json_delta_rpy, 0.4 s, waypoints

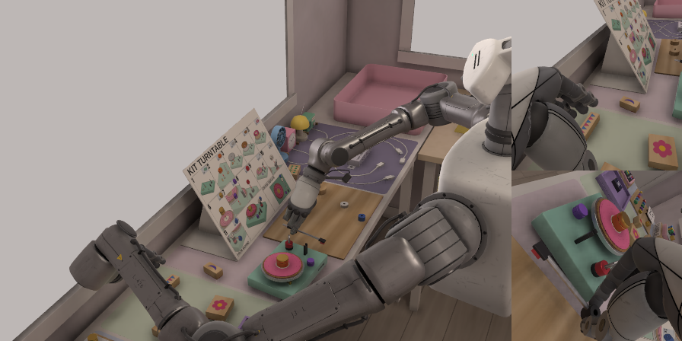R 614 -154 56, 33 8 -94, -26 97 -1, 3, tips 16 36 134, 17 65 136, 7 47 73, -11 44 64. L 676 313 166, -29 -42 -86, -74 67 -7, 104, tips 9 10 133, 25 -112 135, 7 -113 135, -11 -113 131. Base. Camera -202 1037 1114, 53 -67 -51, -80 -60 -5

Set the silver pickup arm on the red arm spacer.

{"right": {"position": {"x": -22.9, "y": 54.5, "z": 55.9}, "rotation": {"roll": -0.1, "pitch": 0.0, "yaw": -2.4}, "grip": 0.00, "thumb": {"thumb_x": 1.2, "thumb_y": 10.8, "thumb_z": -3.4}, "index": {"index_x": 2.0, "index_y": -11.0, "index_z": -2.9}, "middle": {"middle_x": 0.0, "middle_y": 0.0, "middle_z": -3.9}, "ring": {"ring_x": 0.0, "ring_y": 1.6, "ring_z": -4.0}}, "left": {"position": {"x": 0.0, "y": 0.1, "z": -0.1}}, "base": {"forward": 0.0, "left": -0.1, "turn_left": 0.0}}
